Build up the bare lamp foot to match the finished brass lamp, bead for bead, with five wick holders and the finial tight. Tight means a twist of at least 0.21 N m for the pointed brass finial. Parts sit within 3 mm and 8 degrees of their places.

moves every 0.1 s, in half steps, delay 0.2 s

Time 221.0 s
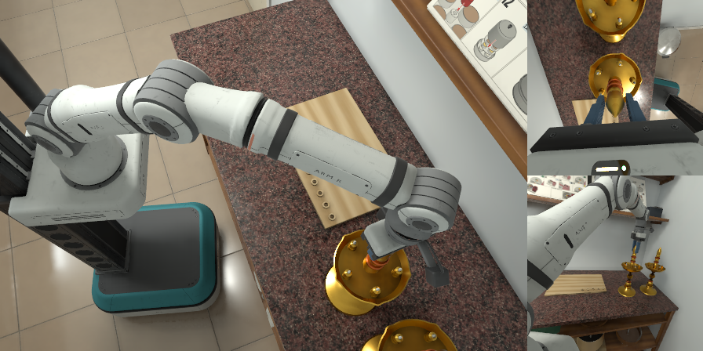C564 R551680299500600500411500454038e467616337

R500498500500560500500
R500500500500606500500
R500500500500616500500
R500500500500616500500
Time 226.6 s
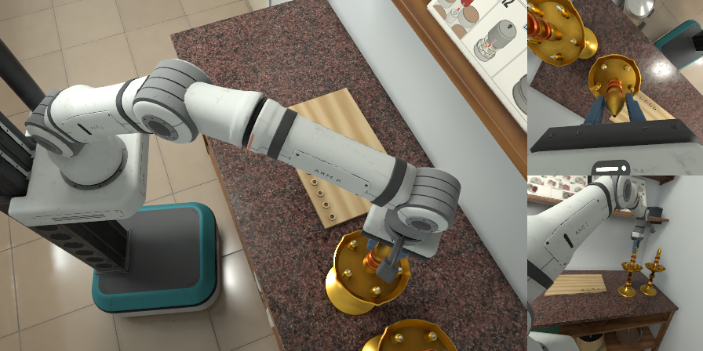C564 R551680299500600500406500534038e467616337

R500498500500386500500
R500500500500384500500
R499500501500398500481
R497500500500476500500
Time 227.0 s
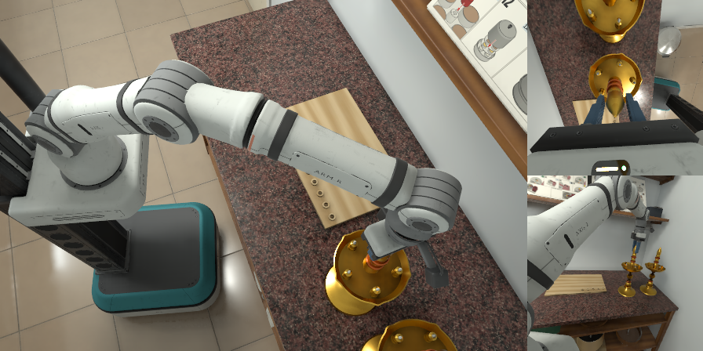C564 R552680299500600500411500455038e467617336

R499500499500560500500
R500498500500606500500
R500500500500614500500
R499500499500616500500
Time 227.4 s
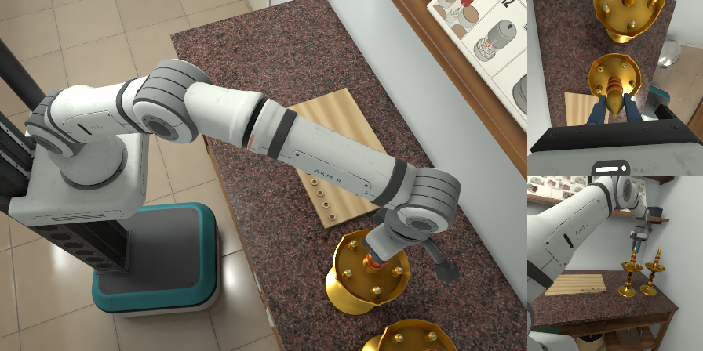C564 R551680299500600500411500454031e467616337

R499500499499616501500
R499500499499616501500
R499500499499616501500
R497500500499616501500
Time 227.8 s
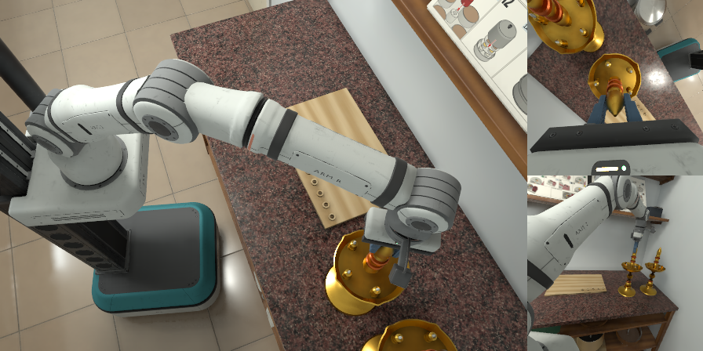C564 R552680299500600500406500533030e467616337

R497500500500616500500
R497500500500616500500
R497500500500614500500
R496500502499614501500
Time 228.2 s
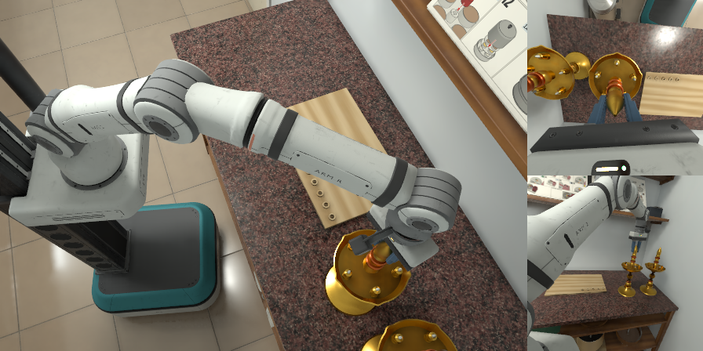C564 R552680299500600500460500592030e467616337

R496500502499616501500
R496500502499616501500
R496500502500616500500
R497500503500616500500
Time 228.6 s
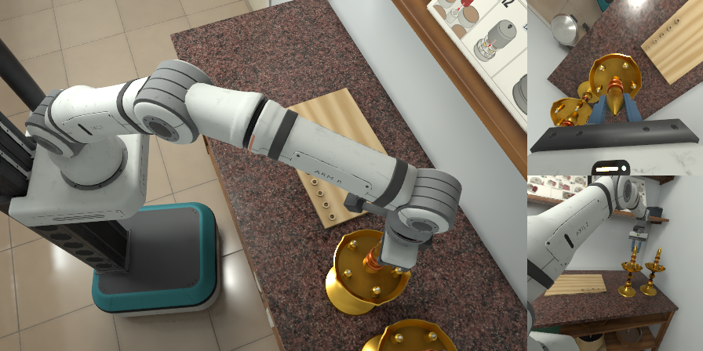C564 R552680299500600500539500592030e467616337

R497500503500616500500
R497500503501616501500
R497500503501616501500
R497500503499614501500
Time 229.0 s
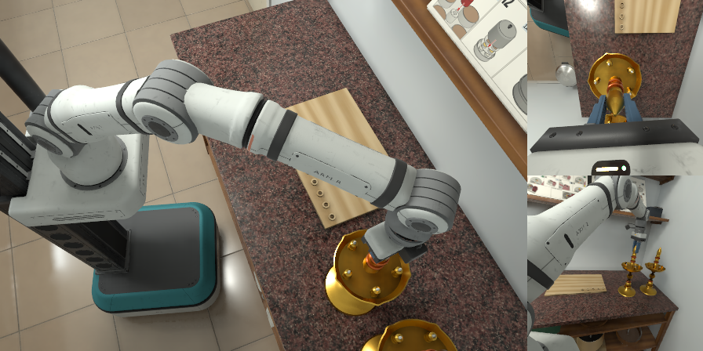C564 R552680299501600500594500534030e467616337

R499500504499614501500
R499500504499616501500
R499500504501616501500
R500500503500616500500
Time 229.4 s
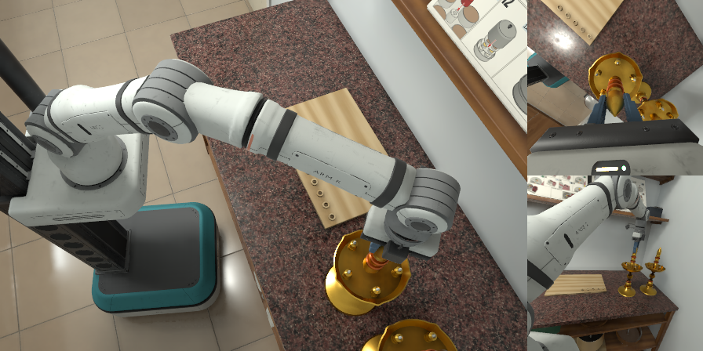C564 R551681299500600500589499454030e467616337

R500500503500616500500
R500500503500616500500
R500500503500608500500
R501500501500570500500
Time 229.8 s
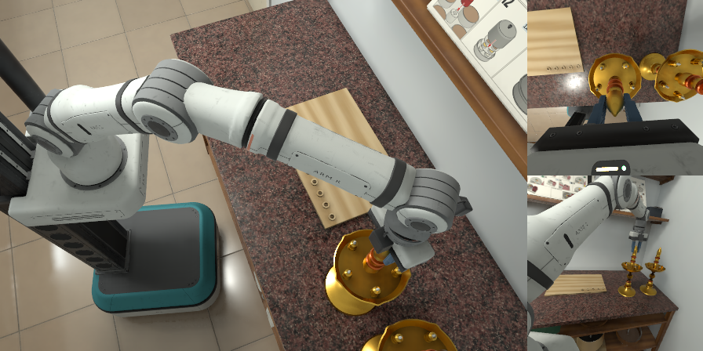C564 R551681299500600500527500404030e467616337

hold
hold
R501498501500500500500
hold
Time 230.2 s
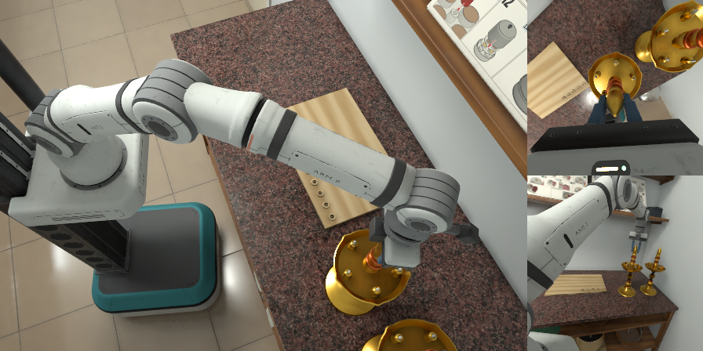C564 R551681299500600500486500401030e467616337

hold
R501498501500454500510
R501498501500408500508
R501498501500384500500
R501498501501382499500
R500498503501382499500
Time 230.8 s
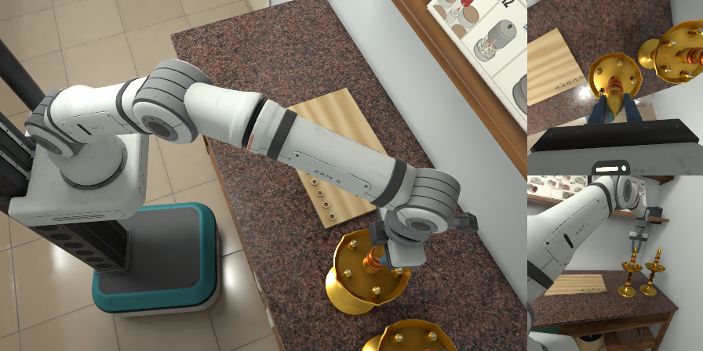C564 R551681299500600500515500401030e467616337

R500498503500382500500
R500498503500382500500
R500500500501382501500
R500500497501384501500
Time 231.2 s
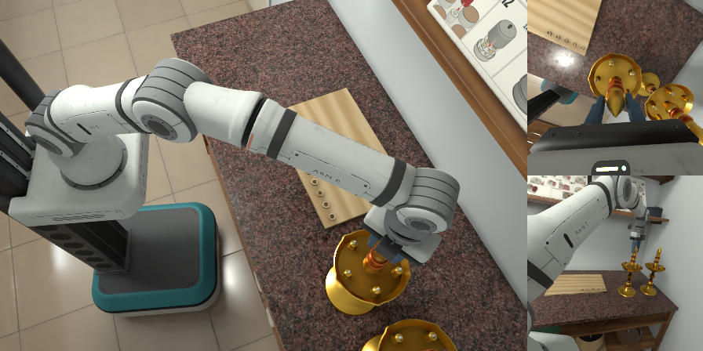C564 R551680299500600500583500444038e467616337

R499500499500384500500
R499500501501384499500
R499498501501384499500
R501498499500386500500
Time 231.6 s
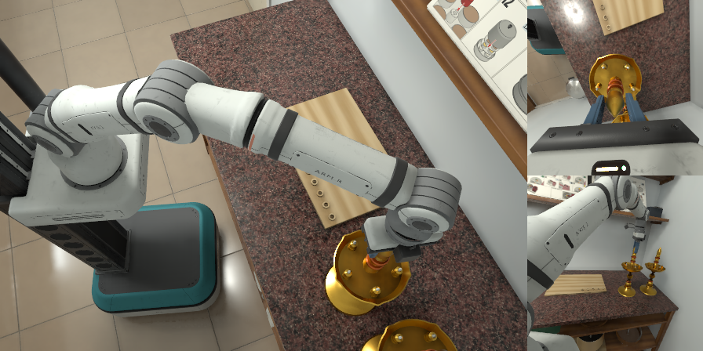C564 R551680299500600500597500523038e467616337

R501500499500386500500
R500500500500384500500
R497500500500384500500
R497498500500384500500
